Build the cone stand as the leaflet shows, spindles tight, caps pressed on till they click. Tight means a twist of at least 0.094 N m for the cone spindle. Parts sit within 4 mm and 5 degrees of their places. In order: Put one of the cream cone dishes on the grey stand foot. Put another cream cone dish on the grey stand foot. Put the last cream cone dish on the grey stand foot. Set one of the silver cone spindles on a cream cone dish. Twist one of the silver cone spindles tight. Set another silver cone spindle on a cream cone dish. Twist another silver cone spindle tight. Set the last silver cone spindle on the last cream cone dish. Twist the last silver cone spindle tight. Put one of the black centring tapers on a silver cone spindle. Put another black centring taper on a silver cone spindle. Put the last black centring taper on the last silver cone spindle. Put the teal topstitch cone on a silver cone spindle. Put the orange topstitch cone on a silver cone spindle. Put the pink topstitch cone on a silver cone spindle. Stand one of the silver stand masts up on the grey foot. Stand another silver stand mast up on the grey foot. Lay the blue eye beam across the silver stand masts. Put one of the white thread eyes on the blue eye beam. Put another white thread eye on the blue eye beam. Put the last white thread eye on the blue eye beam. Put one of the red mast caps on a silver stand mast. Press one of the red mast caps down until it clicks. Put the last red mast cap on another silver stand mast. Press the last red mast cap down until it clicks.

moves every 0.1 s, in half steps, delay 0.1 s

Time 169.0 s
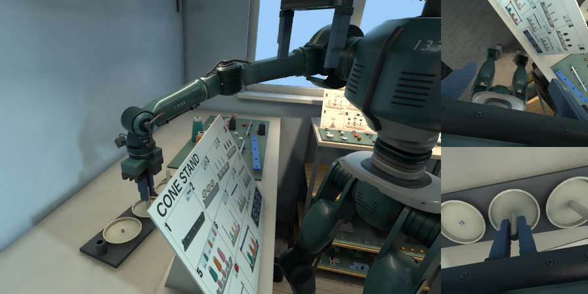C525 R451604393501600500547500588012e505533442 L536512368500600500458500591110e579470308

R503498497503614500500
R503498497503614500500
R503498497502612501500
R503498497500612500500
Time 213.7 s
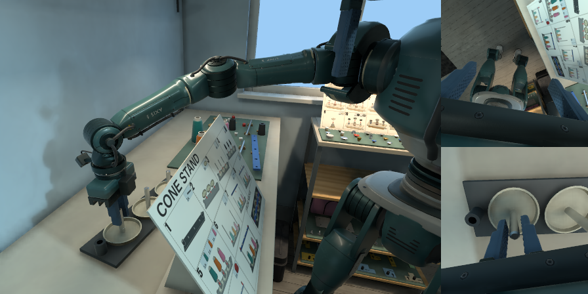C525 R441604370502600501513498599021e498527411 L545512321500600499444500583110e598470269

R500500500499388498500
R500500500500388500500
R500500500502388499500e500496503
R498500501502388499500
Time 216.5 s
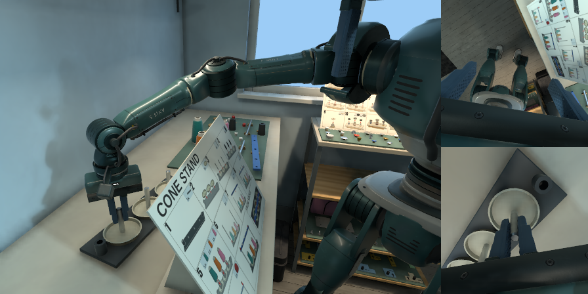C525 R441604370499600501406499467012e499527413 L545512321500600499444500583110e598470269

R500498500500612503500
R500498500501612504500
R500498500501614504500
R502498499501612504500
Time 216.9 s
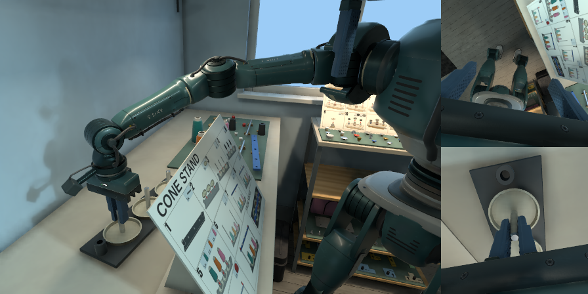C525 R441604370501600502412500547012e498527412 L544512321500600499444500583110e598470269

R502498499501614504500
R503498500503614503500
R503498500503614503500
R503498500503612503500e497494497
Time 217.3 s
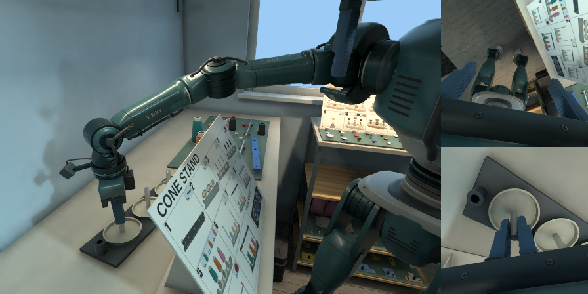C525 R441604370502600501476500597012e498527412 L544512321500600499444500583110e598470269

R502498499503612503500
R502498499503612500500
R503498497503612500500
R503498497501614502500
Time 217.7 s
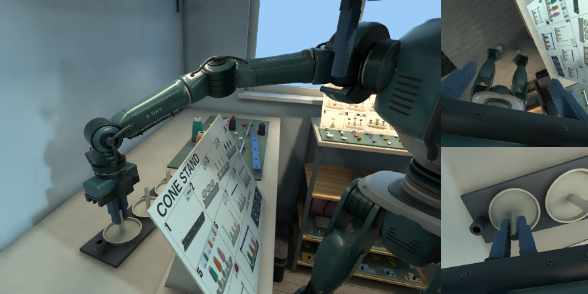C525 R441604370502600499556500583012e498526412 L545512321500600499444500583110e598470269

R503498497501612502500
R503498497500612500500e497488497
R503498497500614500500
R500498497500614500500
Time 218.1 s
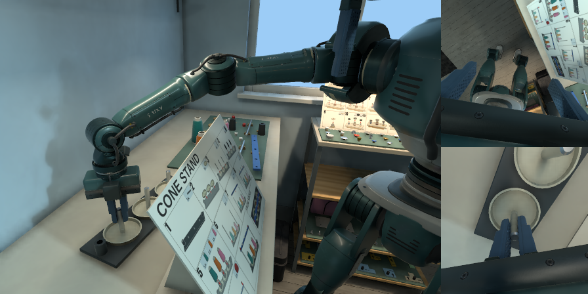C525 R441604370501600498599499514012e498525412 L545511321500600499444500583110e598470269

R500498497500606500500
R500498497500566500500
R500498497500524500500
hold
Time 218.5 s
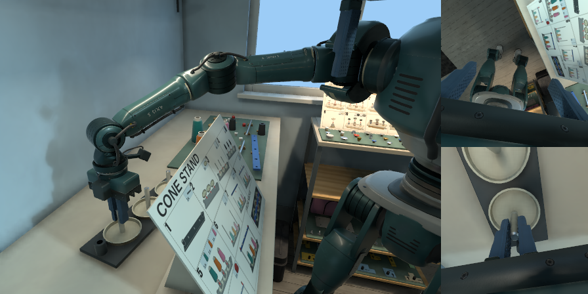C525 R441604370500600498589499455012e498524412 L545512321500600499444500583110e598469269

hold
R500498497500498500510
R500498497500498500509
R500500500
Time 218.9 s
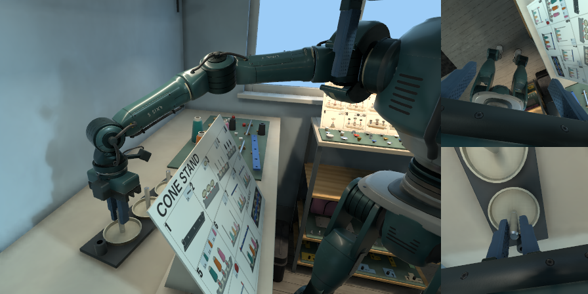C525 R441604370500600498589499454021e498524412 L545512321500600499444500583110e598469269

hold
R501502502500492500500
R501502502500454500500
R500500500500412497500
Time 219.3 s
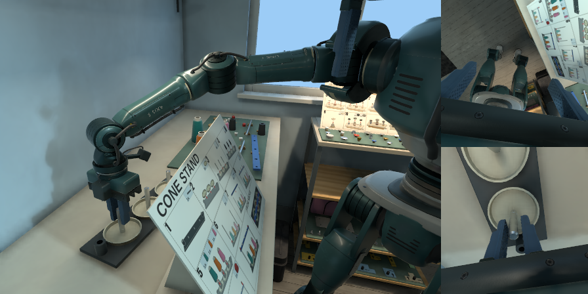C525 R441604370500600498592499460021e498524412 L545512321500600499444500583110e598469269

R500500500500392497500
R502500499500388497500
R501500502500386500500
R500500500500386500500
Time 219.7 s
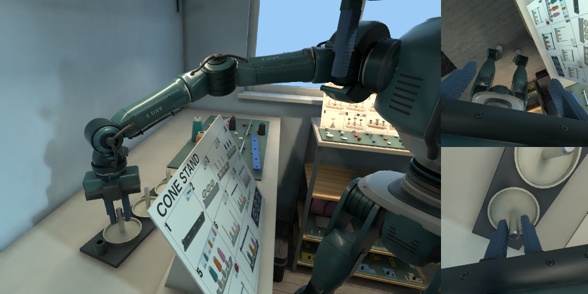C525 R441604370502600499593498537021e498525411 L545512321500600499444500583110e598469269

R498500501502386499500
R500500500500386497500
R500500500500388497500
R500500500499388498500
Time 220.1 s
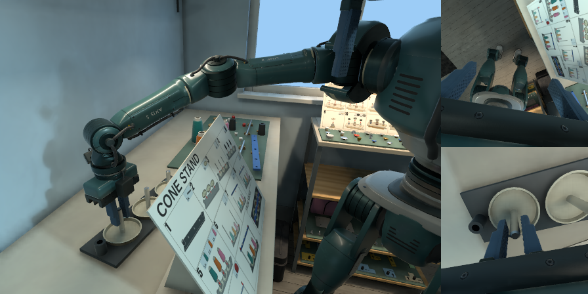C525 R441604370502600501535499594021e498526411 L545512321500600500444500583110e598469269

R500500500499386498500
R498500501502388499500
R498500501502388499500
R500500500499386498500
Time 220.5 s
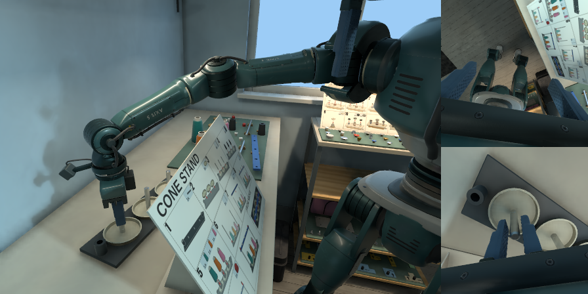C525 R441604370501600502454498589021e498527411 L545512321500600499444500583110e598469269

R500500500499386498500
R500500500502388499500
R499500498502388499500
R497500500500388497500
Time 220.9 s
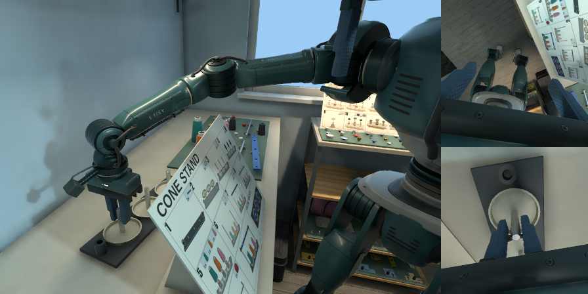C525 R441604370499600502406499535021e499527412 L545512321500600499444500583110e598469269

R498500501500386497500
R501500502499386498500
R502500499499388498500
R500500497500388497500
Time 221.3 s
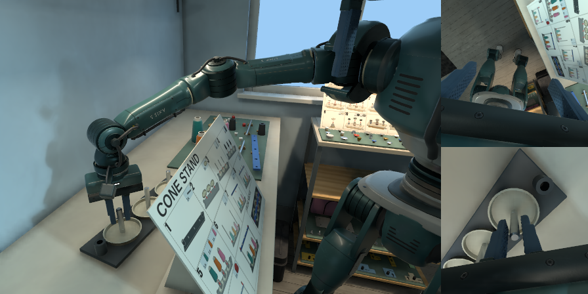C525 R441604370498600500417498445021e499527414 L545512321500600500444500583110e598469269

R500500500502388499500e497496500
R500500500502394499500
R500500500500432500500
hold
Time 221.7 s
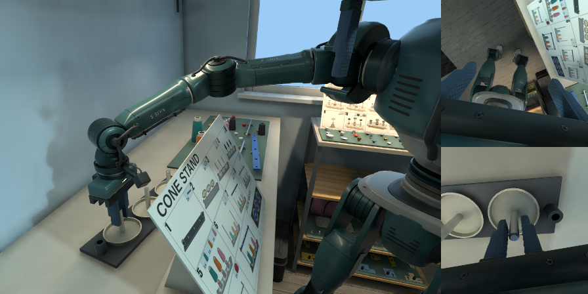C525 R441604370498600499479499402021e499527414 L545512321500600500444500583110e598470269

hold
R500500500500500500479
hold
hold
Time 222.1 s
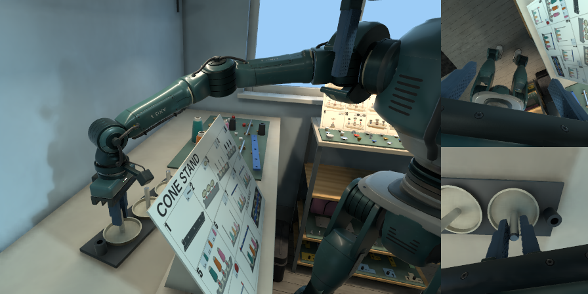C525 R441604370498600499484499401014e499527415 L545512321500600500444500583110e598470269

hold
R499500498500508500500
R499500498500546500500
R499500498500588500500
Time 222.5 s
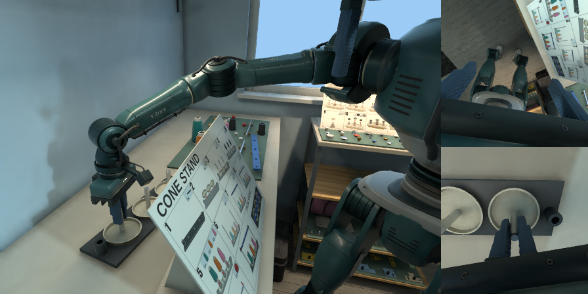C525 R441604370498600499478499403012e499527415 L545512321500600499444500583110e598470269

R499500498498610501500
R500500500500614503500
R500500500500614503500
R500500500500614503500
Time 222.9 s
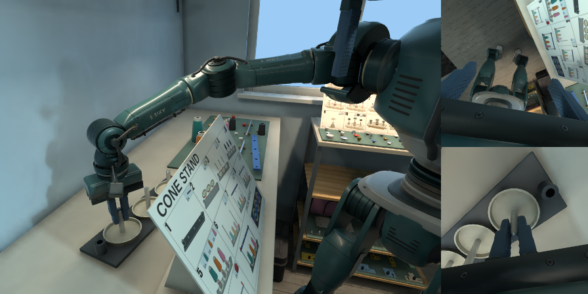C525 R441604370498600501415499448012e499527414 L545512321500600499444500583110e598470269

R500500500500612503500
R500500500500612503500e500490494
R500498500501612504500
R501498502501614504500
